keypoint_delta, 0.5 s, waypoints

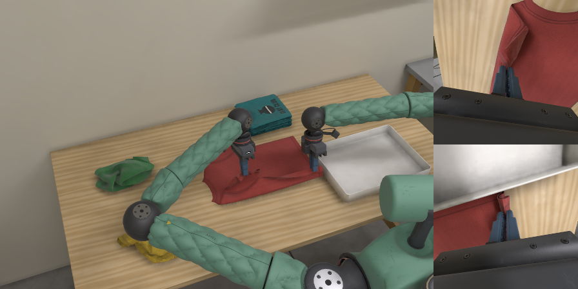R 363 1335 1289, 9 96 -26, 34 -27 -90, 5. L 93 1285 1222, 10 96 -26, -34 28 90, 4. Base. Camera 1389, 0 68 73, 100 1 0

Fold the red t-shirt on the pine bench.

R490521526507495482509487476 L475550565510493473507492483 B500500500
